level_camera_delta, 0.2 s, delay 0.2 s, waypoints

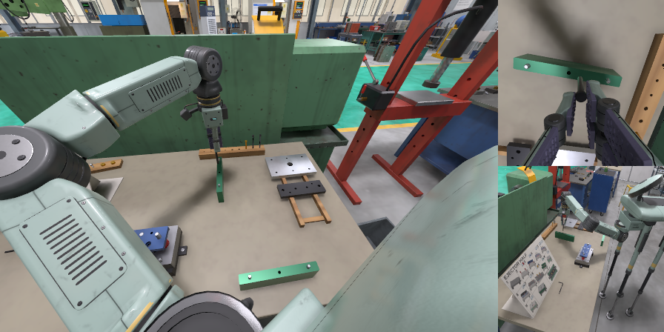R -112 334 470, -1 100 2, -31 -2 95, 11. Base. Camera 504, 0 67 74, 100 0 0

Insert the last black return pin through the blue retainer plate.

R460480400498487499497 B500500500
